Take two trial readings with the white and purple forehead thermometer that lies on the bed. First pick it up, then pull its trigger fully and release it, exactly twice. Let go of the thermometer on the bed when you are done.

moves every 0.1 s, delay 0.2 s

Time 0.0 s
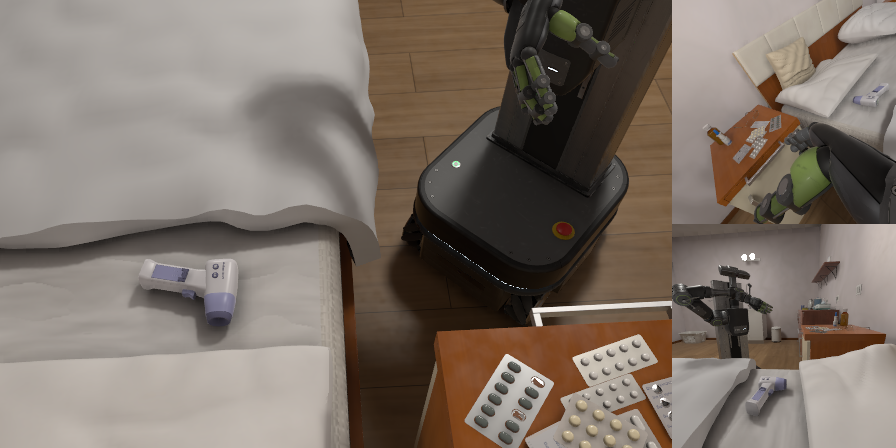C556 R567633393564540434423526442084t516498613i525600610m507602614r489602610l471598591e505616495

hold
R493501494498500499500t500501500m500499500
R482502486496501498500
R468504478494503498500t500504500i500498500r500499501l500499501
R458506472492504500500t500511502i500495502m500497501r500498501
R452509471491504502500t500502500i500499500m500499500
R449511472492505504500t500508501i500497501m500497500r500499500l501499501
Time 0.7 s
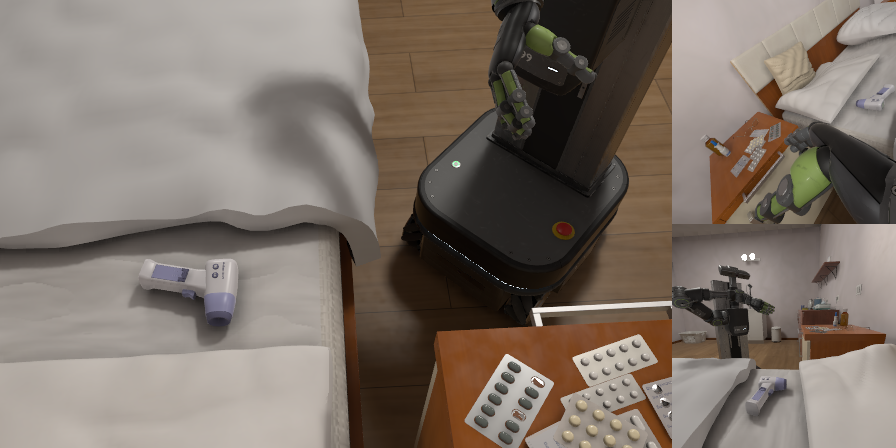C556 R554634384562533429422522442080t516503614i525598610m507601615r489600611l471597591e502622495

R448512474493505506500t500497499i500501500m500499500
R448512476494505509500t500504500i500499500m500499500r500499500l500498501
R447513479496505511500t501515500i500494502m500496501
R446514481497504513500t500498500i500501500m500501500r500499500e495513497
R445516483498503516500t500507500i500497501m500497500r500498500l500501500
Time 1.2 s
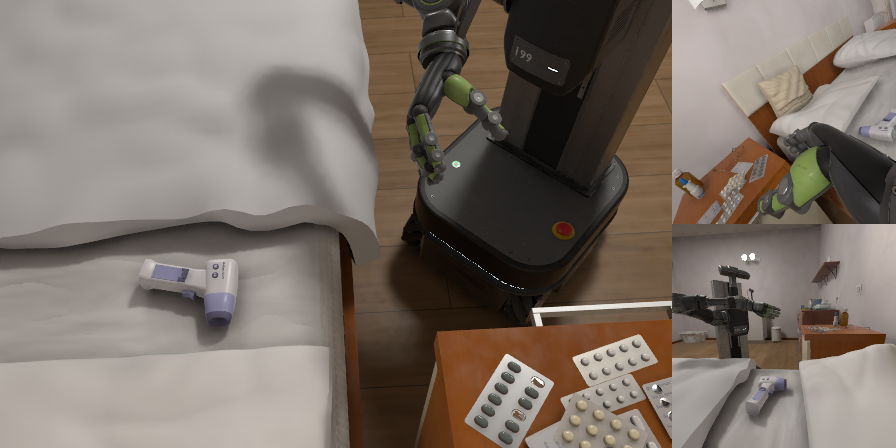C556 R529640373554531422417507445074t516507614i525596611m506598615r489598611l471594593e499628495

R445517485500503517500t500491499i500501500m500502499l500501500
R446517487502502519500t500493499r500499500
R447518490504500521500t500501499i500497501m500499500r500498500l500499501
R447519492506499522500t500499499i500499500
R448520494508499523500t500505500i500496501r500498500l500499500
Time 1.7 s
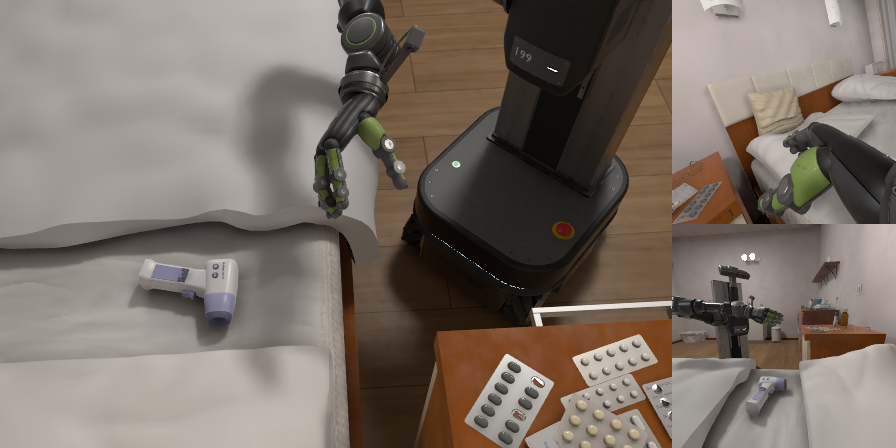C556 R500649365540546420416482448074t516506614i525595611m506598614r489596611l471593593e497632493

R452519496510498523500t500514499i500492501m500495500
R453519499511497523500t500499500i500503500m500501500r500499500l500499500
R455518501512497522500t500503500i499500500m500498500r500499500
R457519502514497521500t500493500i500503500m500498500r500498500l500499501
R459518503515496521500r500499500
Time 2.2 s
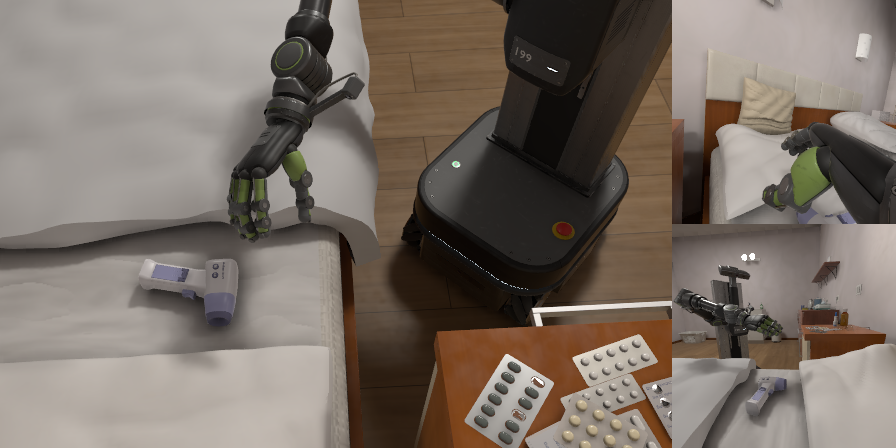C556 R472662364520571432431461439062t516514614i525590612m506595615r489593611l471591594e501623484

R461518505516496520500t500496500i500501500m500501500r500499500l500501500
R463520506516496519500t500500499i500499500m500501500r500499500
R465520506517497518500t500499500l501500500
R465521507517497518500t500501500m500501500r500499500l501498501
R467520507518497518500t500509500i500497501m500498500r500499500l500497501
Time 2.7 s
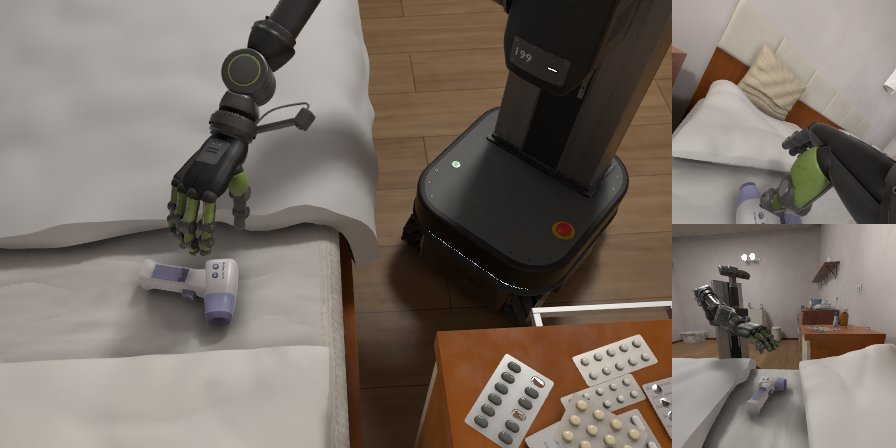C556 R450673367496590457452460422066t516510613i525590612m506593615r489591611l471592594e510617465

R471518507516497515500t500501500i500502500l500498501
R479513505513498512500i500499500m500496500
R488508504508499507500
R496502501503500503500i500499500
hold
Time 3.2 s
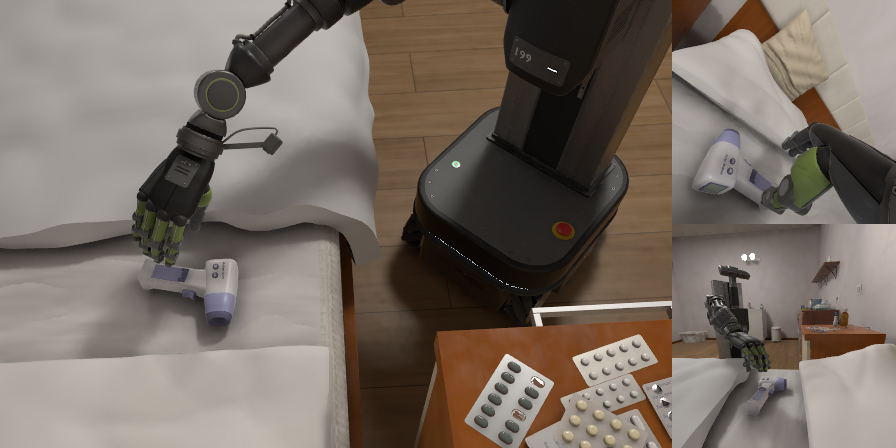C556 R434683372473595483465474410062t516512613i525589613m506590615r489590611l472589595e511629451

hold
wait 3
R501498501
hold
hold
hold
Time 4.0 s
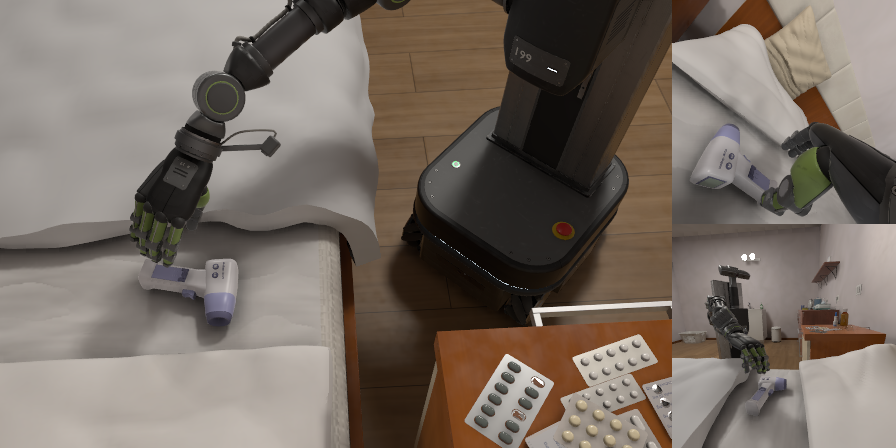C556 R434683372473595484465474410062t516511613i525589613m506590615r489590611l472589595e511629451

R497506495500502502500
R494514490501504504500
R493525488502506505500
R494529490502506505500
R496527494501504503500
R498521497
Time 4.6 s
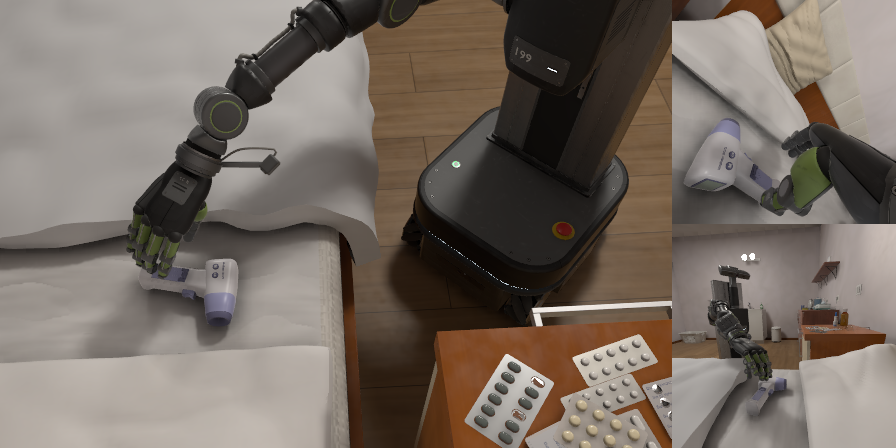C556 R432688369468594487462474411062t516511613i525589613m506590615r489590611l472589595e512636447

R500516499
R501513500
R501509500
R501505500
R500501500
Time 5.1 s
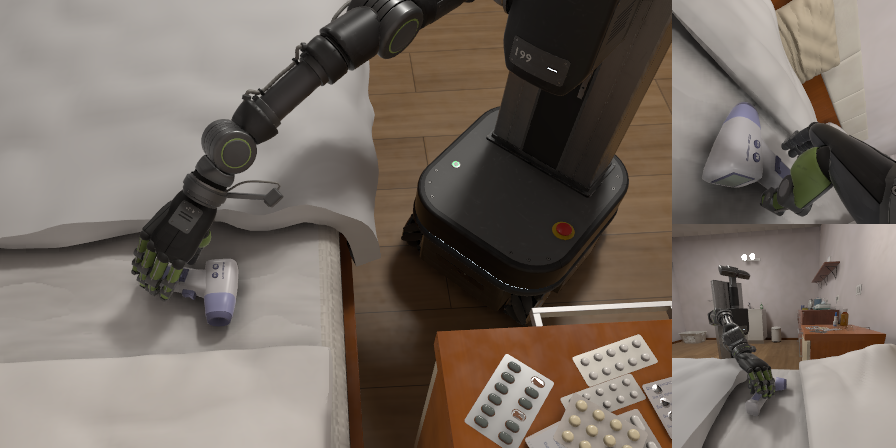C556 R430700367465593489459474412062t516511613i525589613m506590615r489590611l472589595e511647445

hold
R501500501
hold
hold
Rt500503500i500503500m500498500r500496500l500498501
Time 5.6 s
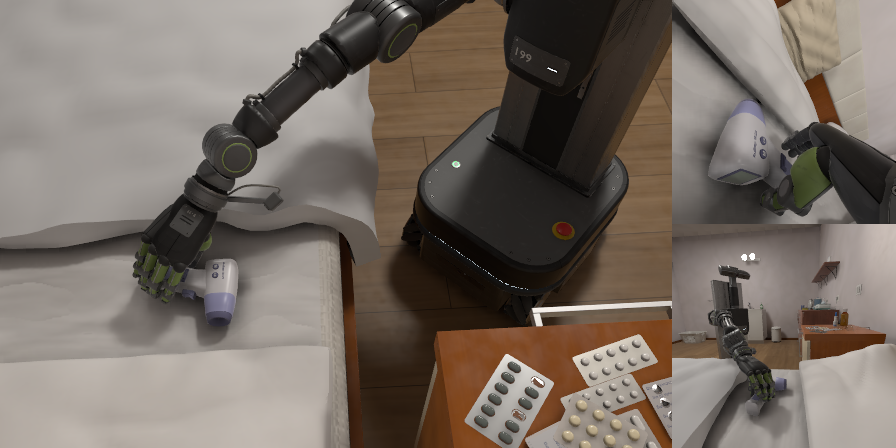C556 R430702367465593489459474412062t516511613i525589613m506590615r489590611l472589595e511648445

Rt500505500i500501500m500496500r500494500l500496501
R501498500m500496500r500494500l500496501
Rt500504500i500498501m500496500r500494500l500498501
Rt500504500i500498501m500495500r500494500l500501500
Rt500504500i500496501m500495500r500494500l501500500
Rt500504500i500495501m500495500r500495500l500497501
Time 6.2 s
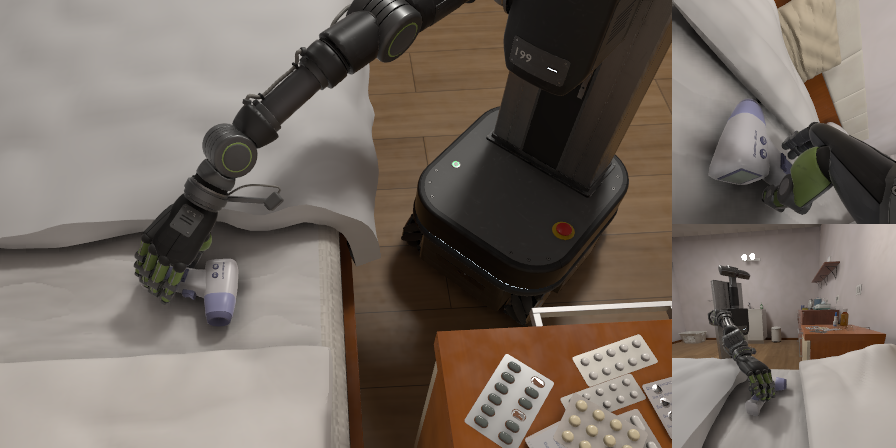C556 R430702367465593489459474412056t516516613i525590613m506585615r489583611l472585596e511648445

Rt500504500m500494500r500495500
Rt500504500i500495501m500494500r500495500l500497501
Rt500504500i500495501m500494500r500495500l500496501
R501499501t500499500m500494500r500501500l500496501
R501499501499500500500i500496500m500499499l500496501
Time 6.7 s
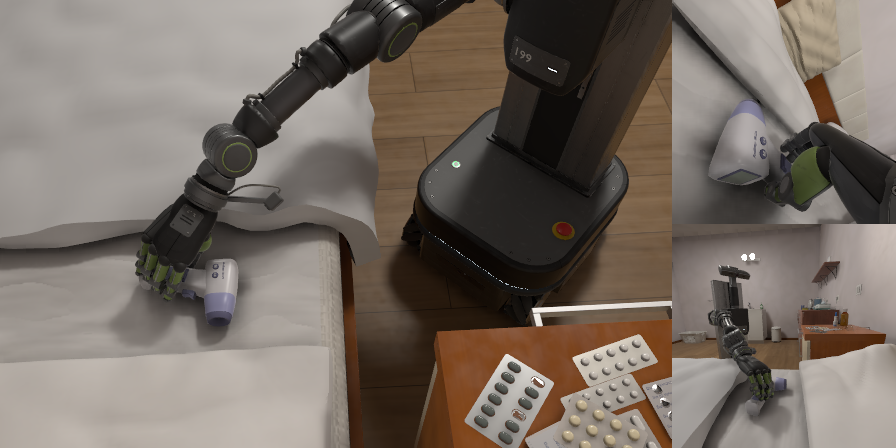C556 R430702367465593489459474412043t516521613i525584614m506577615r489576611l472583597e511648445

R500500501i500494500l500497501
Ri500494500l500496501
Ri500494500l501496501
Ri500495500l501496501
Ri500495500m500500501l500496500
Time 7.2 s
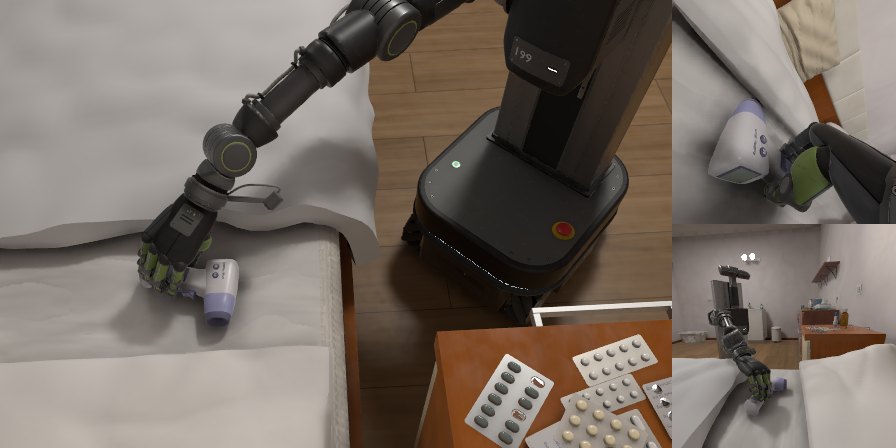C556 R430702367465593488459474413038t516520613i524572614m506575614r489576611l472576599e511648446

Rt500504499i500499500l500495500
Rt501510499i500499500m500499500r500499500
Rt501514498i500497500m500498499
Ri500495499m500497499
Rt501513498i500492499m500495499r500499500l499501500e498500502
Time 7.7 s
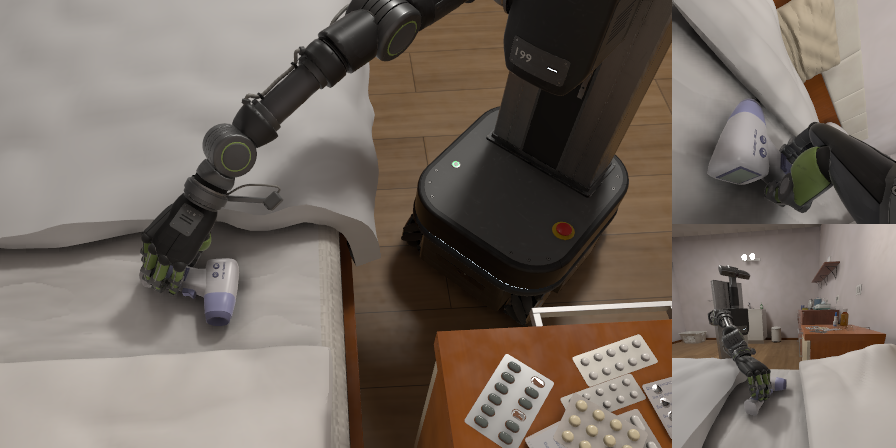C556 R430702368465593488459474413036t516521613i525570614m506575615r489576611l473567599e511648446

Rr500498500e496500504
Ri499492499
Re496500505
Re494501507
R501499501
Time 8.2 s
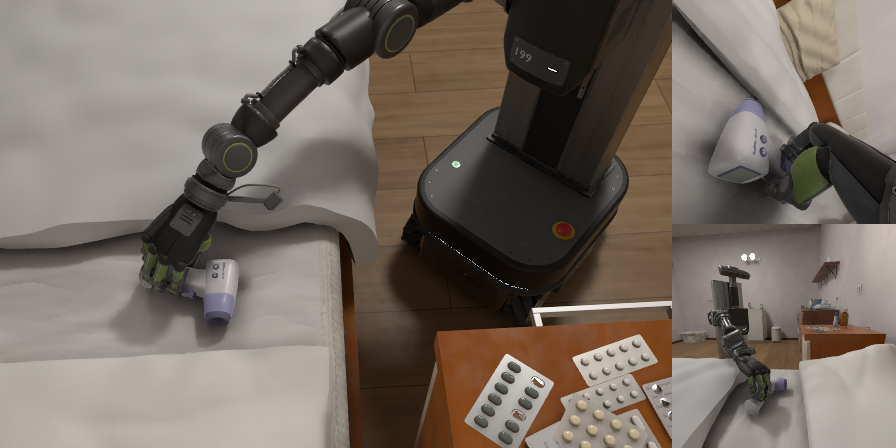C556 R430702367465593488459473413034t516522614i525570614m506574614r489576611l472565599e510648447

Re496500505
hold
Re494504506
hold
Re495505505
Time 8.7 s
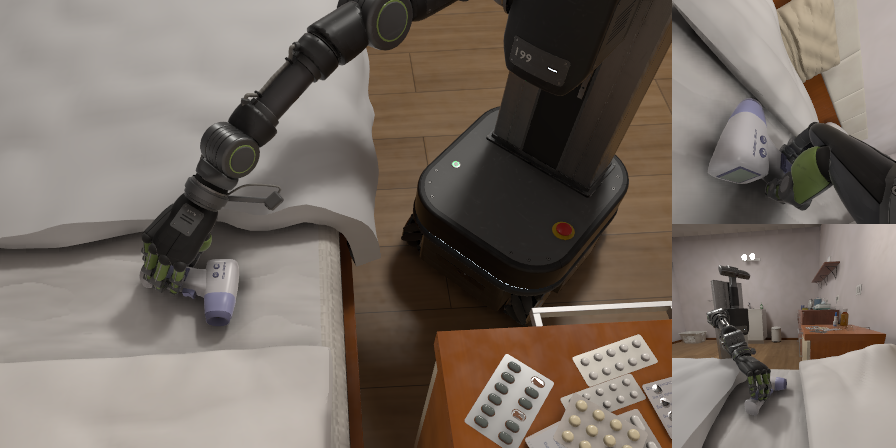C556 R430702368465593488459473413034t516522614i525569614m506574614r489575611l472565599e508648449

hold
Re496505504
R501499500
R504498499500502500500e497498505
R511498498500505500500e497486506
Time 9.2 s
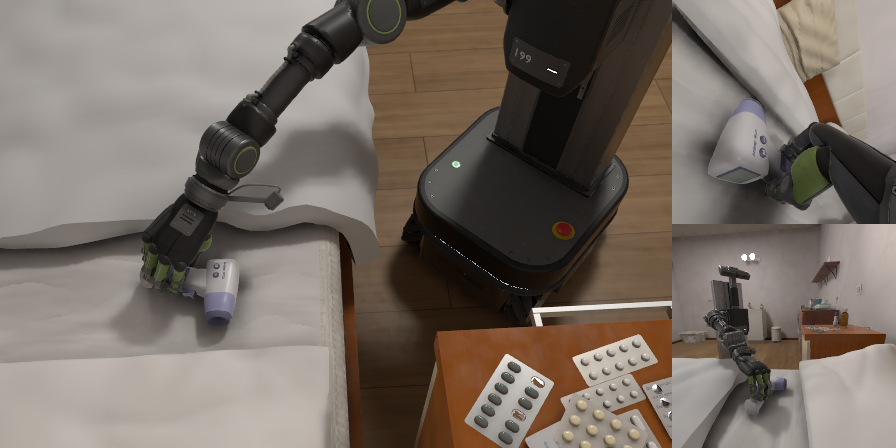C556 R430702367465593488459474413034t516522614i525569614m506574614r489575611l472566600e506650452

R520499498500507500500t503514497m500497499e503470500
R526500498500509501500e515461490
R527500500500512500500
R527500501500514499500
R525499501500513500500
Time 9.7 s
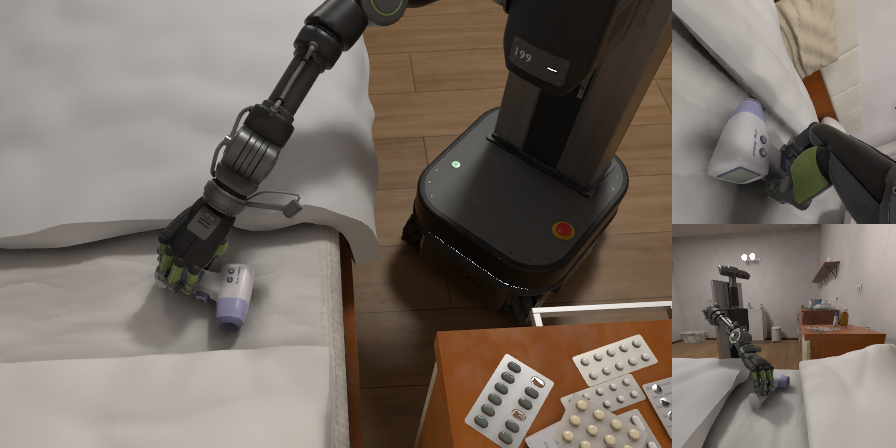C556 R437702366464593491451473417033t516522614i525569614m506574614r489575611l472566600e507639452

R521499500500510500500
R515499500500507500500
R508499500500504500500
hold
hold
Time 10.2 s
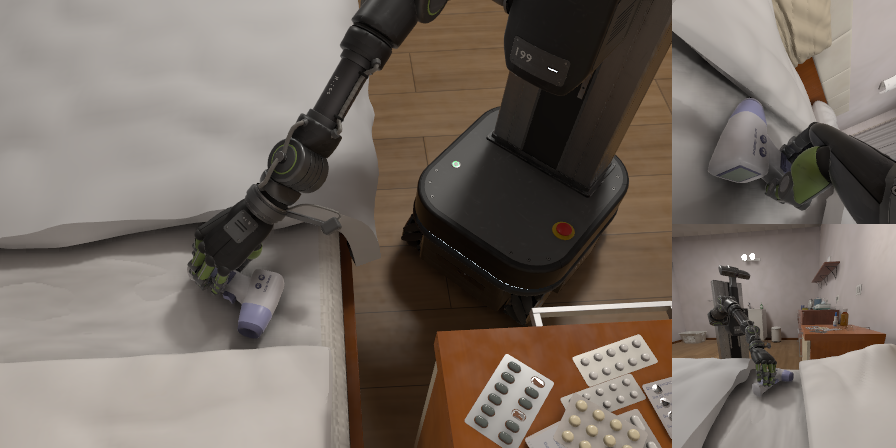C556 R448702367463593498436474428033t516522614i525569614m506574614r489575611l472566600e522629442

hold
hold
hold
R501499499
hold
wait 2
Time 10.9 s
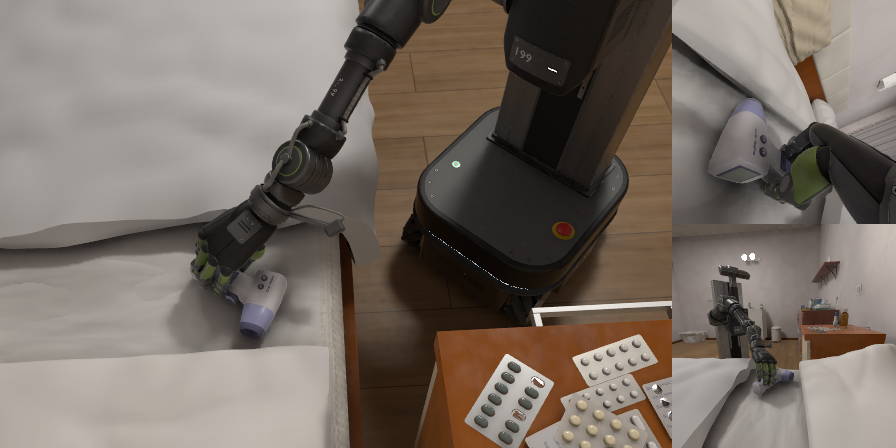C556 R449702367463593499436474428033t516522614i525569614m506574614r489575611l472566600e522629441

Rt501508499i500496500m500498500l500501500
Rt500501500i500499500m500499500r500499500l500501500
Rt500499500i500501500m500501500r500501500
Rt500499500i500502500m500502500r500502500l500502500
Rt500499500i500503500m500503500r500503500l500503500
Rt500498500i500503500m500503500r500504500l500504500
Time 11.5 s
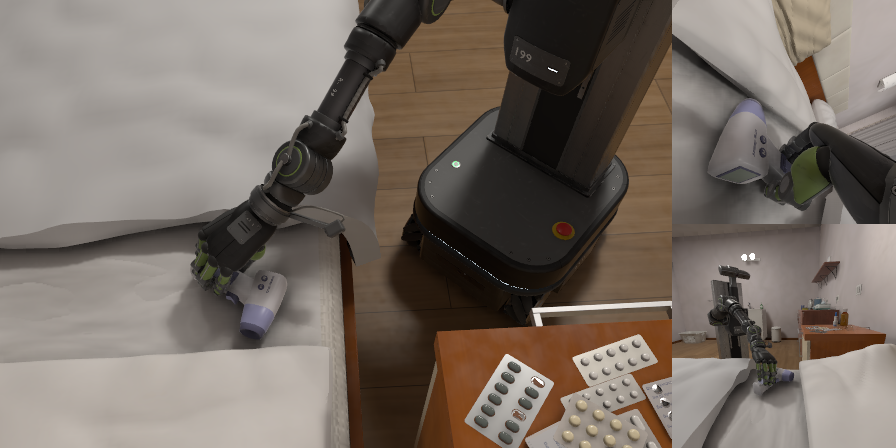C556 R449702366463593499435474428037t516520614i525570614m506576614r489576611l472567600e522629441

Rt501494499i500512500m500507500r500507500l500510499
Rt501489499i500521498m500512500r500512500l500518496
Rt500491500
Rt500496500i500509499
Rl499506498
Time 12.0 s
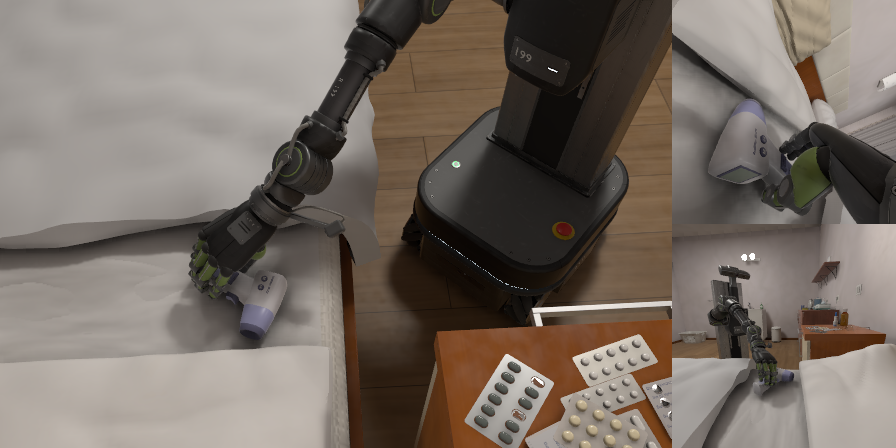C556 R449702366463593499435474428056t517513613i525584613m507586615r489587611l472580598e522629441

Rl499506498
R501498500499499499500
R502497500498497496500
R504497500497495492500
R505496499496492488500
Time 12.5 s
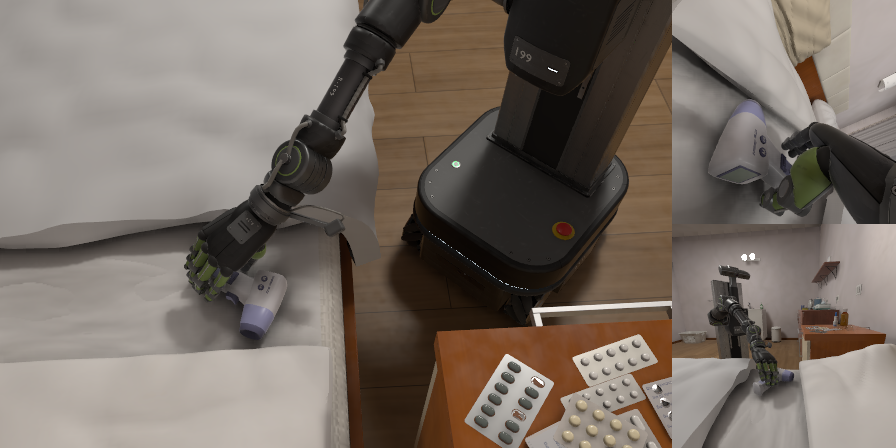C556 R449702366464593498436474428063t517510613i525589613m507589614r489590611l472588596e522628441

R506496498495490487500l500501500
R505496498494490486500
R506497498494490486500
R504499498494490486500
R505501498494490486500
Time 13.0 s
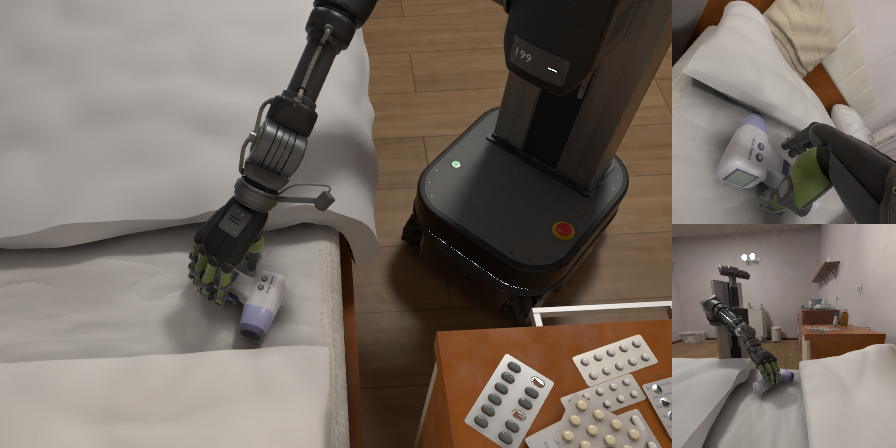C556 R453700365489598484444481420063t517511613i525589613m507589614r489590611l472589595e505634457

R505503499494490486500
R505503499494491487500
R504504499495493490500
R503503499497495493500
hold
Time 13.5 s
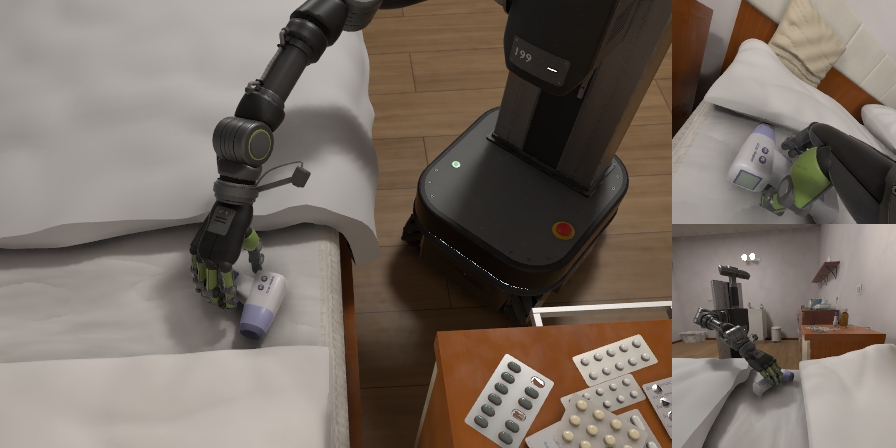C556 R455701363514596475453484413063t517511613i525589613m507589614r489590611l471589595e500647462

R501499500499499499500
hold
hold
R501500499500499501500
R500502498t500503500i500497501m500497500r500497500l500499500
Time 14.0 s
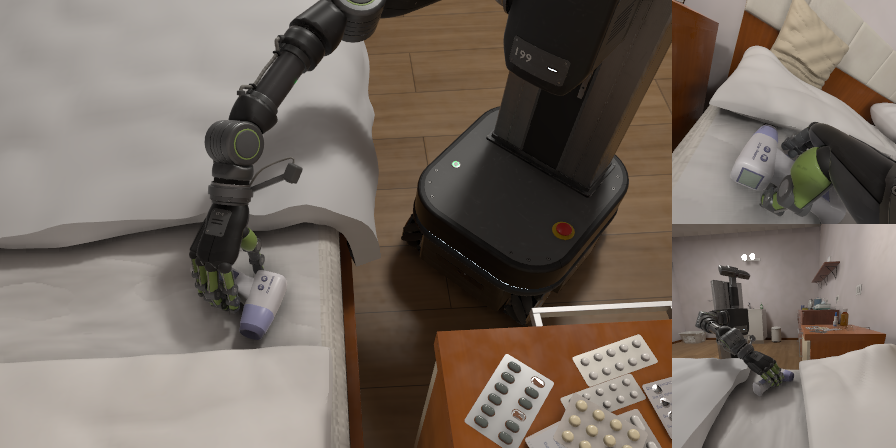C556 R455702363519594473455484412063t517511613i525589613m507589614r489590611l471589595e500651461

Rt500505500i500495501m500495500r500495500l500497501
Rt500505500r500495500l500499501
Rt500505500i500497501m500495500r500495500
Rt500504500i500496501m500495500r500495500l500498501
Rt500504500i500496500m500495500r500495500l500495502
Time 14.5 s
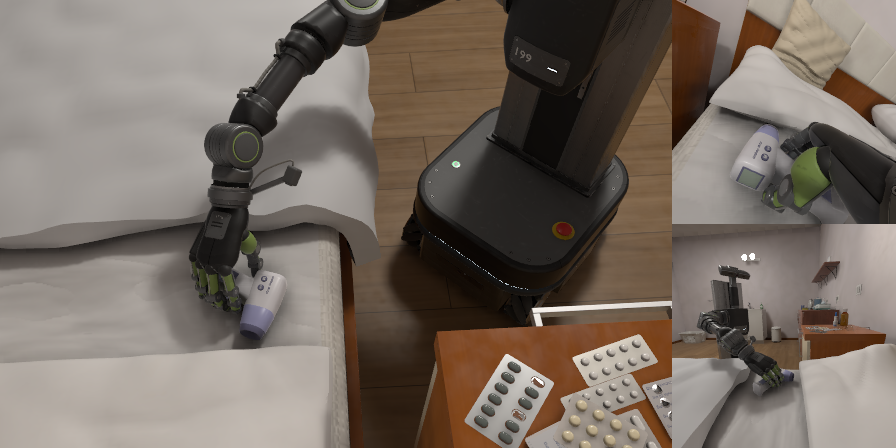C556 R455703363519595473456484412054t517515613i525585613m506585614r489585611l471588596e501652459

Rt500499500i500496500m500499500r500495500l500495501
Ri500494500m500501500r500495500
Ri500494500r500495500l500498501
Rt500502500i500499500m500499500r500494500
Rt500505500i501500500m500498500r500496500l501494501
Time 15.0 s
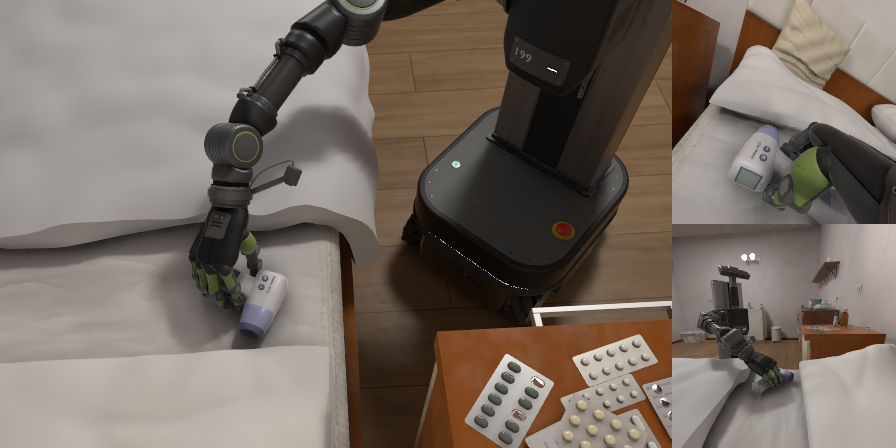C556 R455703363519595473456484412046t516515613i525574614m506582615r489576611l472581597e501652460

Rl501493501
Rt500505500i500498500m500497500r500498500l500493501
Rr500497500l500495501
Ri499497500m500497500
hold
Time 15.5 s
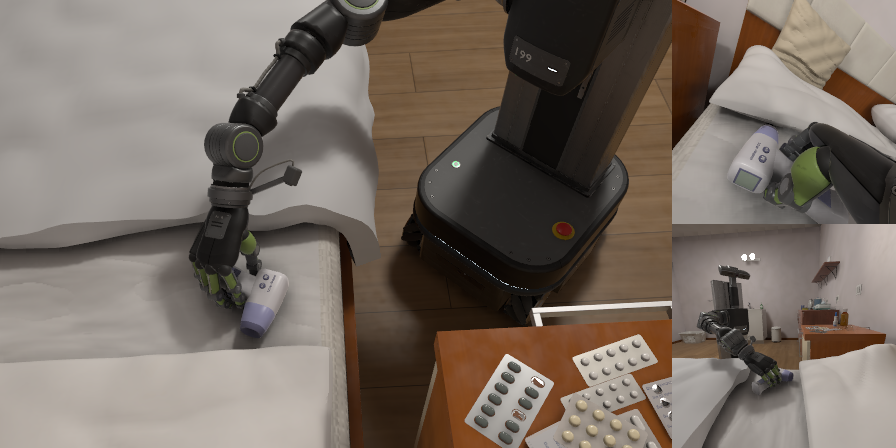C556 R455703363519595473456484412042t516518614i525573614m506579615r489571611l472573599e501652460

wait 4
R500499501
hold
hold
hold
R501496500501500500500t501506499i500497500
R501492500
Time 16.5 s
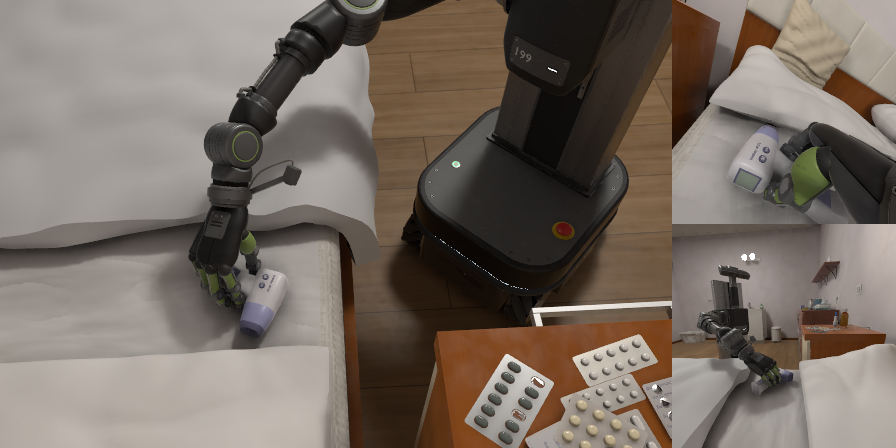C556 R455703363519595473456484412041t516518614i524573614m506578615r489570611l472571599e501652460

R502485500
R502478500
R501472500
R501470500
R501472500
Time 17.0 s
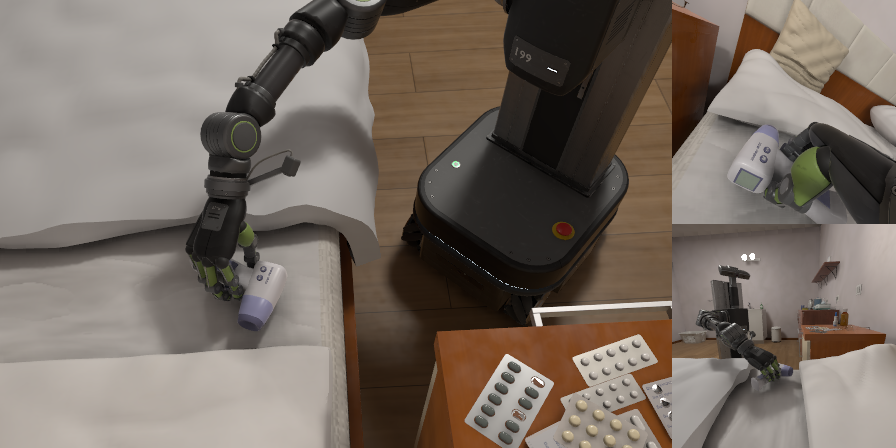C556 R455696363519595474456485412041t516519613i525573614m506578615r489570611l472571599e501649460

R501476500
R501486500
R501494500
hold
hold
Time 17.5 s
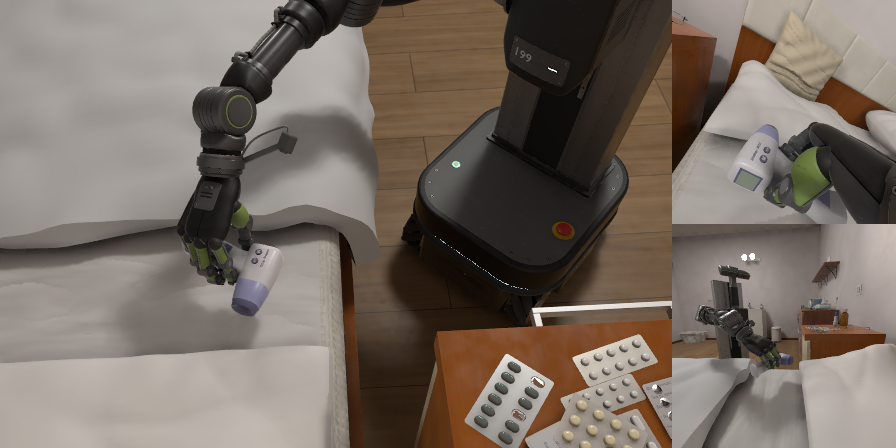C556 R455686363519595474456485412041t516519613i525573614m506578615r489570611l472571599e501643460

hold
Rt502509499i500495500m500498499
Rt502520496i499489499m500495499
Rt504532490i499483497m500492498
Rt505537486i499480496m500490498
Rt506537485i498477494m500489497
Ri498475494m499489498r500496500l500497500
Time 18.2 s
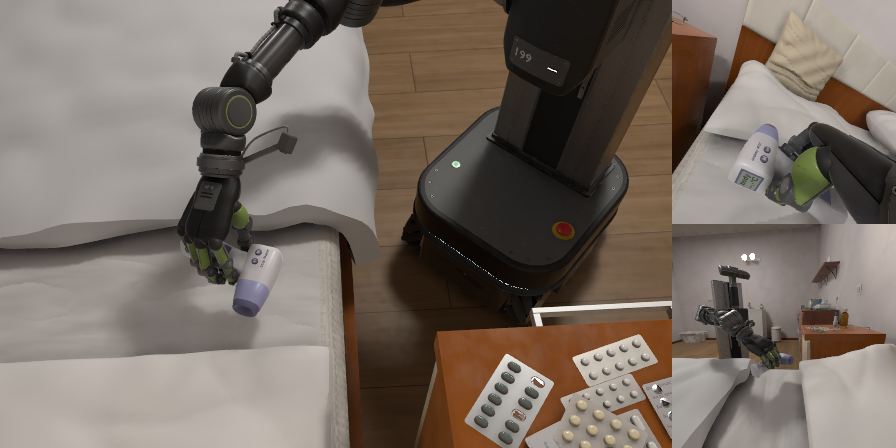C556 R455686363519595474456485412036t515522613i525573614m507576614r489570611l472571599e501643460

R501500501r500494499l500498500
R501506501
R501514500499499500500t507537485i498476494r500494499l500501500
R501522500
R501526500
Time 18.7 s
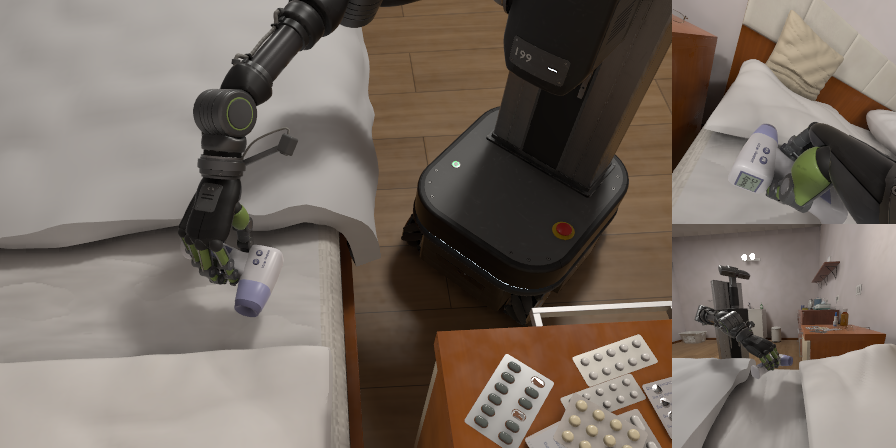C556 R455689363519595474456485411035t515522613i525572614m506574614r489568611l472570599e501645461

R501525500
R501521500
R501514500
R500509500t505530490i499482496m500494498r500497499
R501504500t502511498i500494499m500498499r500499500
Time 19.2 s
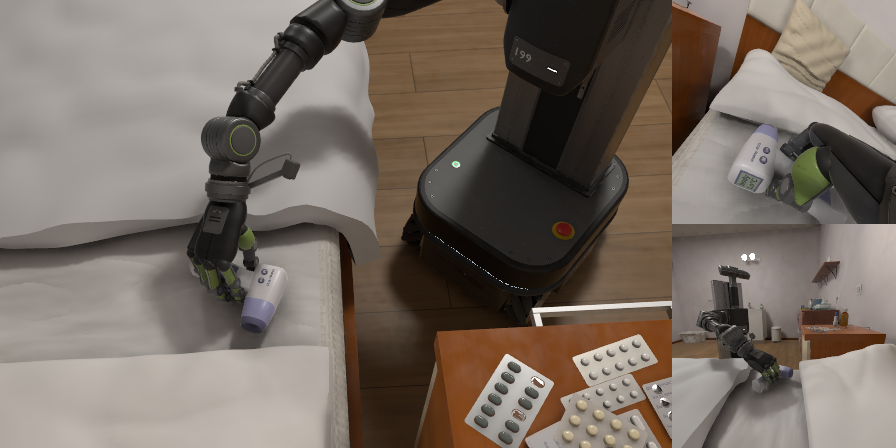C556 R455701363520594474457484411035t515522613i525572614m506574614r489567611l472571599e501650460

Rt500499500i500501500m500501500r500501500l500501500
R501498501t500499500i500501500m500501500r500501500l500502500
Rt500499500i500502500m500501500r500502500l500502500
Rt500500499i500502500m500501500r500503500l500503500
Rt500497499i500507500m500504500r500507500l500506499
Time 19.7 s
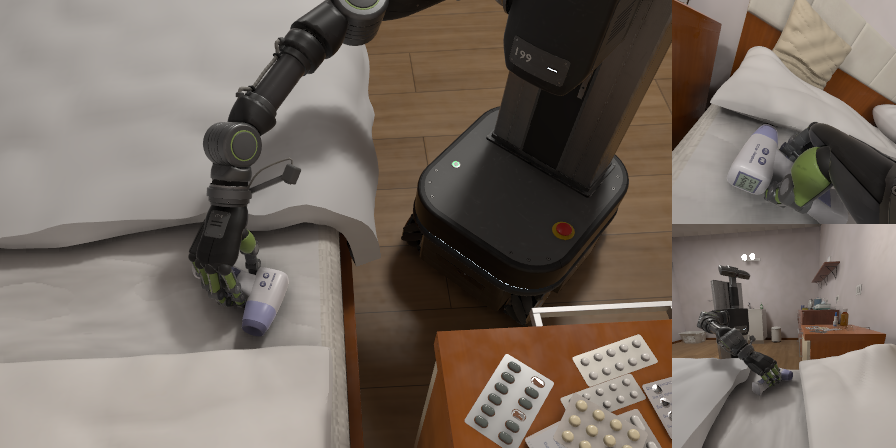C556 R455703363519594474457484411041t515518614i525573614m506577614r489568611l472572599e501652459

Rt501494500i500511500m500511500r500513500l500508498
Rt501491500i500513499m500514500r500516500l500512497
Rt501494500m500508500r500514500
Rt500498500
Rl499506498
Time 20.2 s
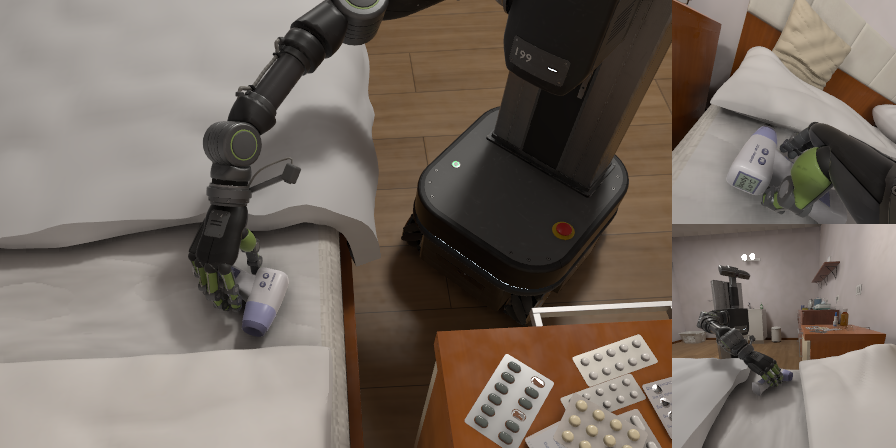C556 R455702363519594474457484411061t516511613i525586613m506589615r489584612l473581598e501651459

hold
Rt500501500
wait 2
R502500501
R503500503500499500500t500504501i500497501m500498500r500499500l500497501
Rt500506501i500495501m500496500r500497500l500495502
Rt500505500m500495500l500495502
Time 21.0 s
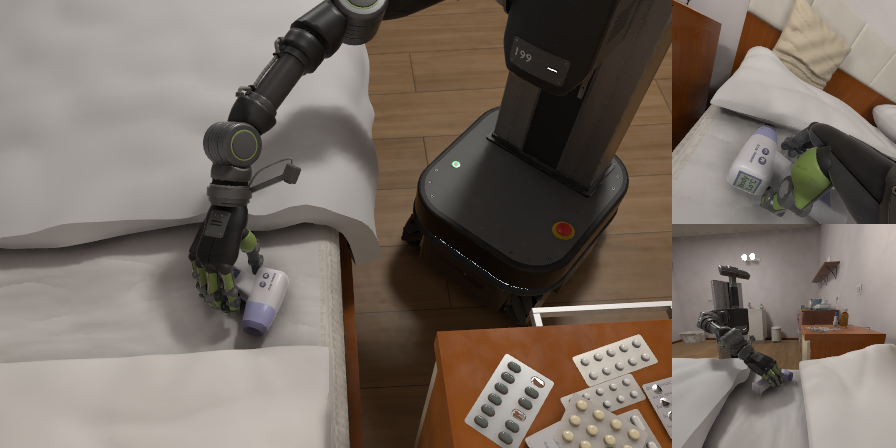C556 R455703363520594474457484411063t516511613i525589613m506590615r489590612l472587596e501651460

Rt500504500i500497501m500495500r500497500l500495501
Rt500503500i500495501m500495500r500497500l500495501
Rt500504500m500495500r500497500l500495501
Rt500504500i500496501m500495500r500497500l499494501
Rt500505500i500494500m500499500r500497500l499495501
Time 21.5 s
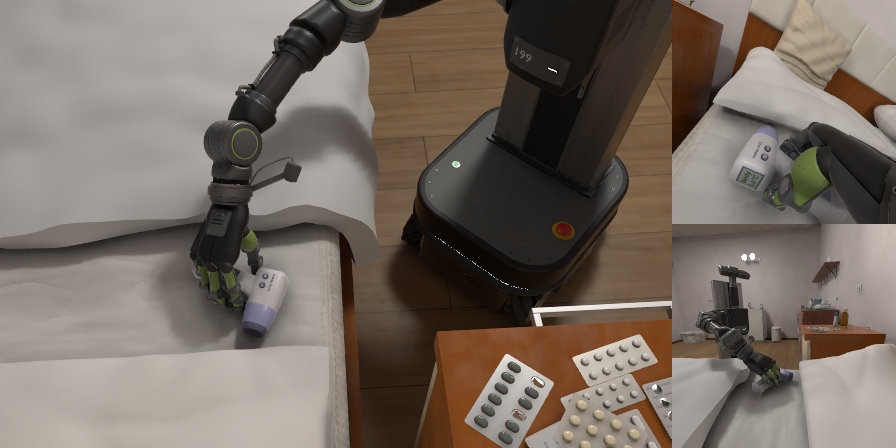C556 R456703364520594474457484411051t516516614i525583614m506583615r489586612l473577598e500651461

Rt501505500r500497500l500495500
Rt501506500i500498500r500496500l500495500
Rt501503499i500503500m500498500r500494500l500505499
Rt500504499i500502500r500494500
Ri500499500m500497500r500495500
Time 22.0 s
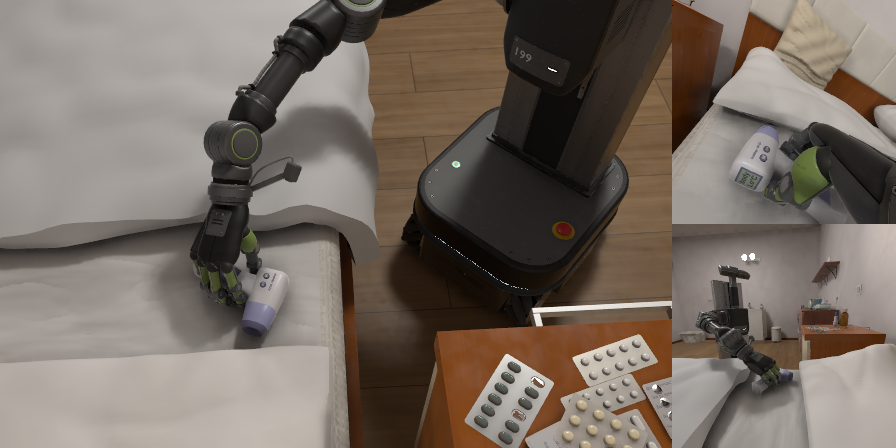C556 R456703364520594474457484411042t516521614i525576614m506581615r489581612l472569599e500651461

Ri500499500l500502500
hold
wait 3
R501497500t500505499m500497499
R501493500
R501485500501500501500
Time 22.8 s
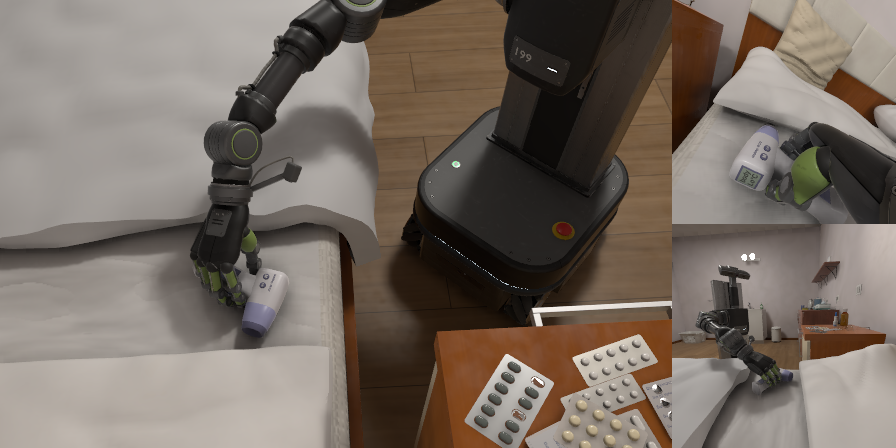C556 R456703364520594474457484411041t516522613i525578614m506581615r489574612l472575599e500651461

R501479501i500499500
R501472501500500500500
R500470501e499492503
R500471500e500493501
R500477500e502491500
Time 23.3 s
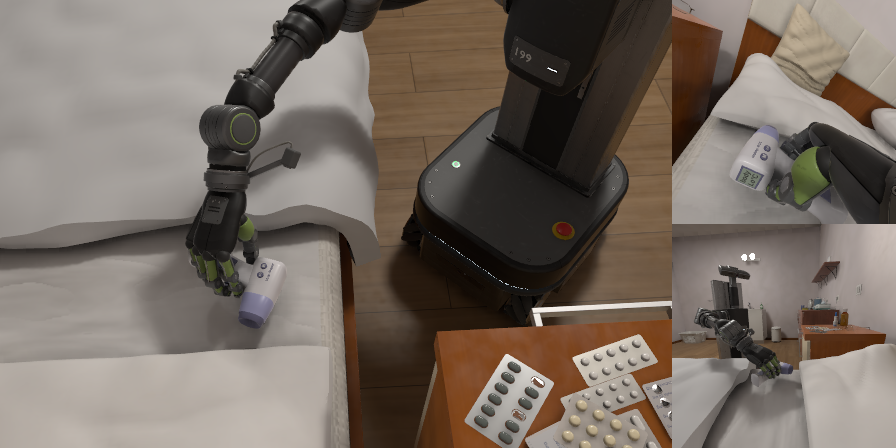C556 R456693364519595474458485411041t516522613i525578614m506580614r489574612l472575599e500647462

R502486499e501495499
Re501498500
hold
hold
Rt501507499i499497500m500496500
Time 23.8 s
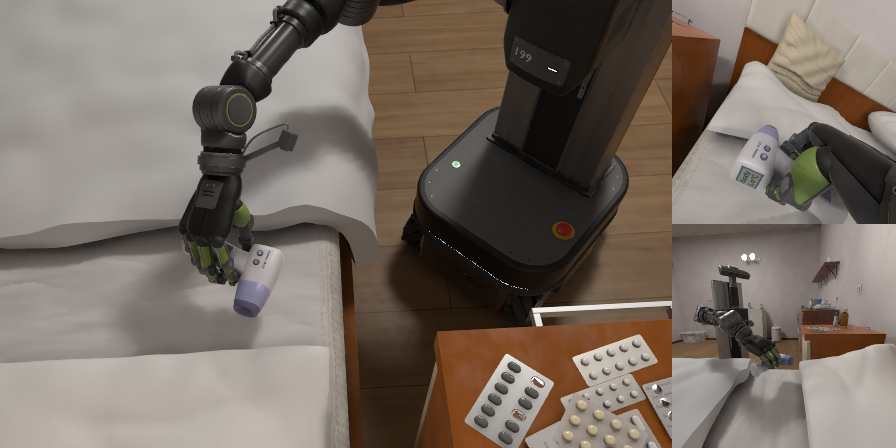C556 R456686364520595474457485411041t516522613i525578614m506580614r489574612l472575599e500644462

Rt502519495i499491499m500493499
Rt504531489i499485498m500490498
Rt505535486i499482498m500489498
Ri499481498m500489498r500499500
Ri499480497m499488497r500498500l500499500
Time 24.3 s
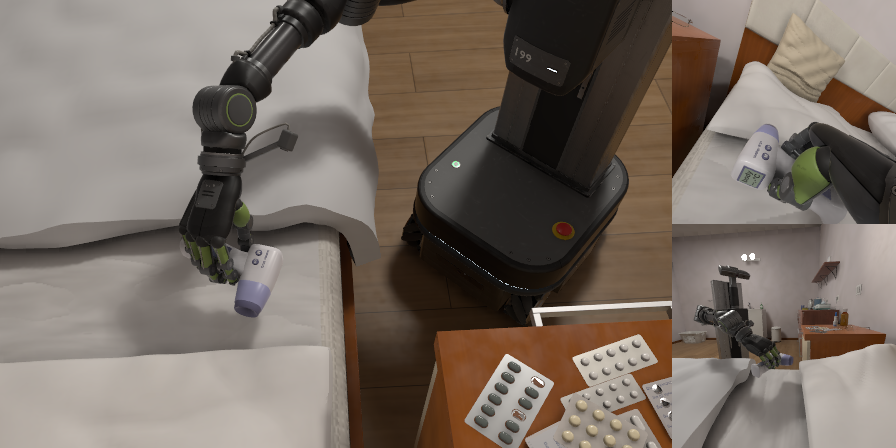C556 R456686364520595474458485411036t515526613i525577614m507579614r489574612l472575599e500644462

R501500501i499480497m499487497
R500506501
R500514501t507534485r500497499
R501522500
R501526500
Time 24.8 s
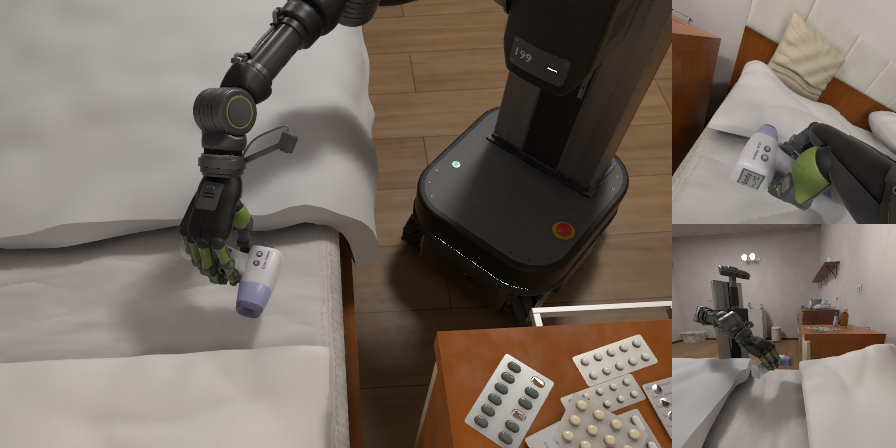C556 R455688364520595475458485411035t514526613i525576614m506578614r489573612l472574599e500644462

R501525500r500496499
R501521500
R501514500
R501508500t505526490i499486498m500491498r500497500l500499500
R501503500t502509498i500495500m500497500r500499500l500500501
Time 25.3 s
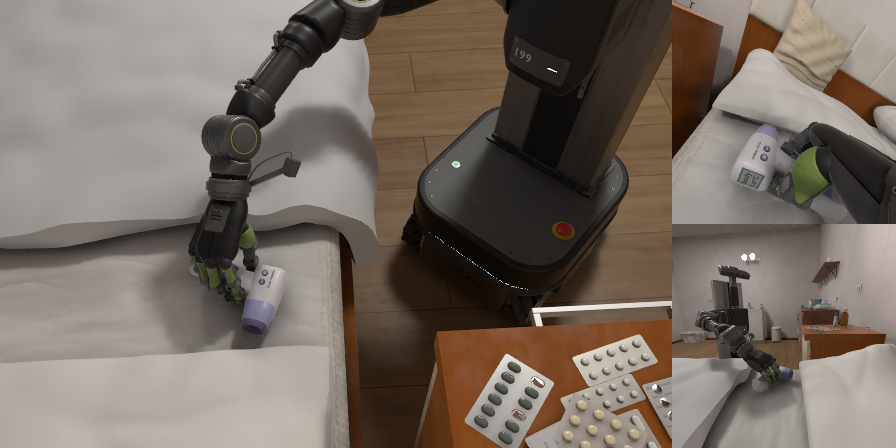C556 R456701364520595475458485411035t515526613i525576614m506578614r489572611l472574599e500650461

Rt500499500i500501500m500501500r500501500l500501500
Ri500501500r500502500l500502500
Rt500499500i500502500m500501500r500503500
Rt500500499i500503500m500501500r500503500l500502499
Rt500495500i500506500m500505500r500507500l500504499
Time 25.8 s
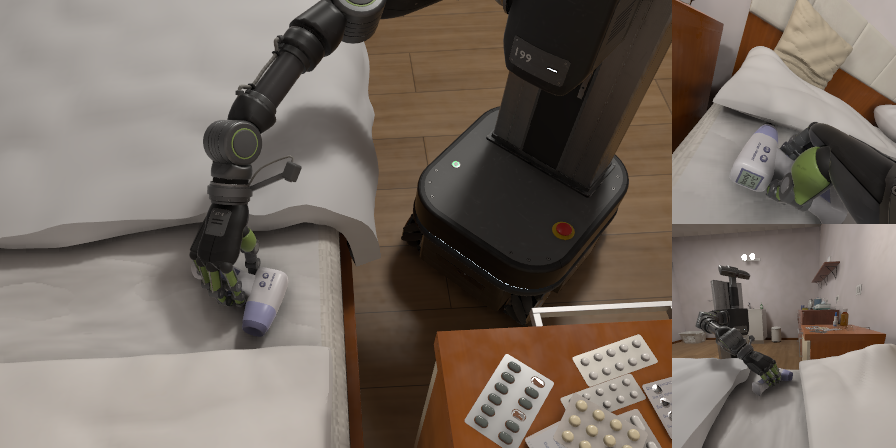C556 R456703364520595474457485411041t515522613i525577614m507581614r489573611l473574599e500651461

Rt501488500i500511499m500511500r500513500l500509498
Rt501487500i500510499m500512500r500513500l499512497
Rt501493500i500506499m500505500
Rm500499500l499505498
hold
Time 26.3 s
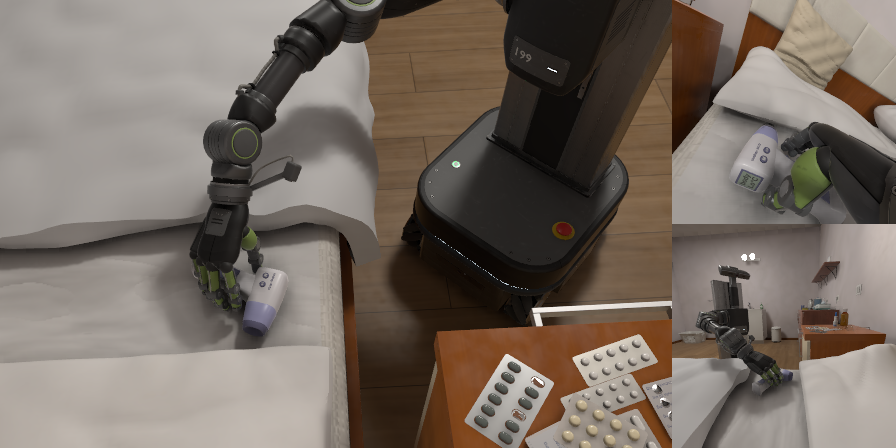C556 R456702364520595474458485411065t516510613i525589613m507593615r489589611l472585596e500651461

Rm500498500
hold
Rt500501500
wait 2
R501493501t500499500i500502500m500501500r500502500l500504498
R500484501t500496500i500504499m500504499r500504500l499506498
R499471502
R498460504m500502500
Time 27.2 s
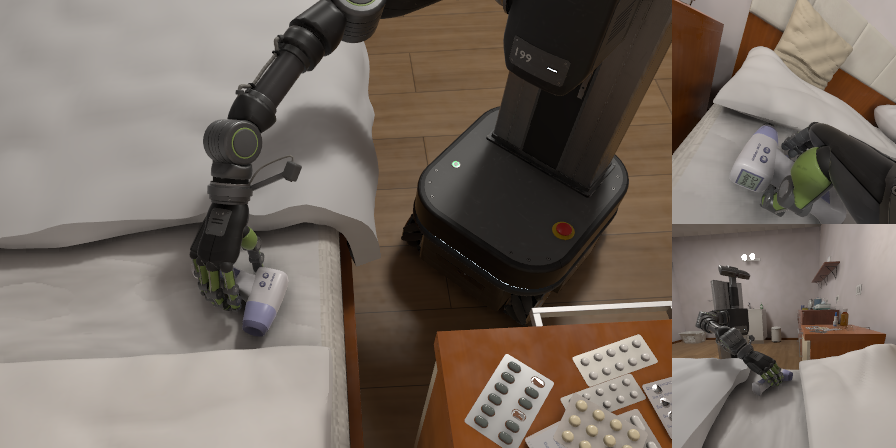C556 R456701364520595474458485411064t516510613i525590612m507590615r489591611l472587596e500650461

R496450507t501497500i500505499m500503500r500503500l500503498
R495446508
R495454507t500498500
R497468506
R498483503
